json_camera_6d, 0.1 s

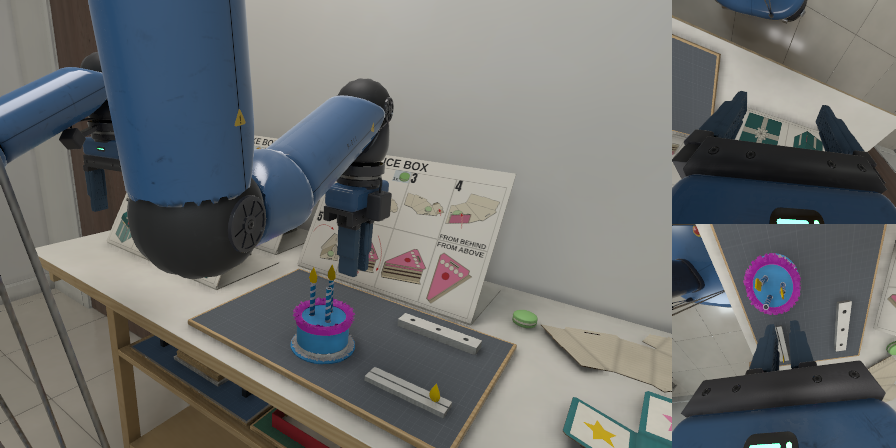R 26 59 647, -4 95 31, 58 -22 78, 19. L -385 -29 783, -4 95 30, -91 -16 37, 94. Base. Camera 413, 4 -95 -30
{"right": {"position": [0.026, 0.059, 0.647], "rotation": [-0.810, -0.213, 0.546, 0.585, -0.223, 0.780], "gripper": 0.019}, "left": {"position": [-0.385, -0.029, 0.783], "rotation": [-0.401, 0.260, -0.878, -0.915, -0.160, 0.370], "gripper": 0.094}, "base": [0.000, 0.000, 0.000]}

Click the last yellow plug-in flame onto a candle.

{"right": {"position": [0.056, 0.095, 0.624], "rotation": [-0.812, -0.210, 0.545, 0.583, -0.221, 0.782], "gripper": 0.019}, "left": {"position": [-0.385, -0.029, 0.782], "rotation": [-0.401, 0.260, -0.878, -0.915, -0.161, 0.370], "gripper": 0.094}, "base": [0.000, 0.000, 0.000]}
